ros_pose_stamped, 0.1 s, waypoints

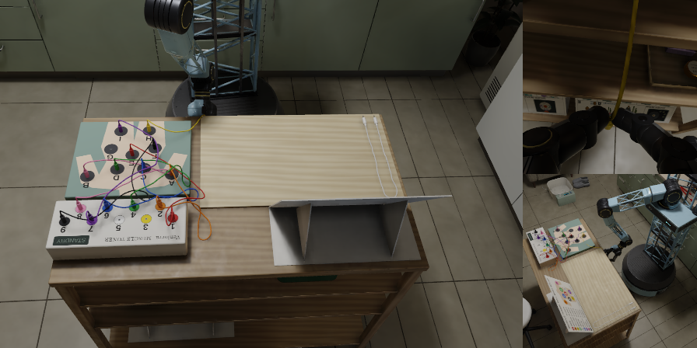R 482 -163 558, 68 -12 -72, -10 -99 6, 1, tips 0 -13 176, 30 105 172, 0 11 178, -30 95 176. Base. Camera 1691 -246 1970, -58 16 -80, 19 98 6
pose: {position: {x: 0.4816, y: -0.1632, z: 0.5579}, orientation: {x: 0.926, y: -0.037, z: 0.371, w: 0.047}}
gripper: {position: 0.0006}
thumb: {thumb_x: 0.0000, thumb_y: -0.0127, thumb_z: 0.1761}
index: {index_x: 0.0303, index_y: 0.1052, index_z: 0.1721}
middle: {middle_x: 0.0000, middle_y: 0.0112, middle_z: 0.1783}
ring: {ring_x: -0.0303, ring_y: 0.0952, ring_z: 0.1763}
base: {forward: 0.0000, left: 0.0000, turn_left: 0.000}

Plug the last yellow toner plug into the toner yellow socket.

pose: {position: {x: 0.4672, y: -0.2180, z: 0.6556}, orientation: {x: 0.927, y: -0.040, z: 0.371, w: 0.041}}
gripper: {position: 0.0003}
thumb: {thumb_x: 0.0000, thumb_y: -0.0046, thumb_z: 0.1725}
index: {index_x: 0.0303, index_y: 0.1083, index_z: 0.1703}
middle: {middle_x: 0.0000, middle_y: -0.0019, middle_z: 0.1731}
ring: {ring_x: -0.0303, ring_y: 0.0947, ring_z: 0.1765}
base: {forward: 0.0000, left: 0.0000, turn_left: 0.001}
